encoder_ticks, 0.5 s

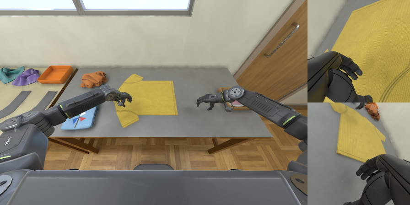R joints 46 67 -65 89 105 -48 -56, 489 -322 887, 0 0 -100, 50 87 0, 54, tips 13 6 104, 18 73 105, 3 73 105, -11 73 103, -23 75 92. L joints 52 48 -74 92 58 -46 11, 540 188 852, -7 5 -100, -82 57 8, 40, tips 12 -13 104, 18 -66 105, 3 -66 105, -11 -65 102, -23 -67 92. Torso joints 786. Base. Head 0 54. Camera 126 -1 1446, 58 0 -82, 0 -100 0
2568,2815,1308,3064,3245,1505,1416,54,13,6,104,18,73,105,3,73,105,-11,73,103,-23,75,92,2637,2591,1206,3090,2713,1527,2171,40,12,-13,104,18,-66,105,3,-66,105,-11,-65,102,-23,-67,92,786,0,0,2048,2049,2667

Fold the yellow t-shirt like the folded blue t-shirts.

2577,2792,1303,3074,3221,1498,1433,54,13,7,104,18,73,105,3,73,105,-11,73,103,-23,75,92,2608,2616,1216,3148,2642,1523,2264,41,12,-12,104,18,-67,105,3,-66,105,-11,-66,102,-23,-68,92,786,0,0,2048,2048,2668
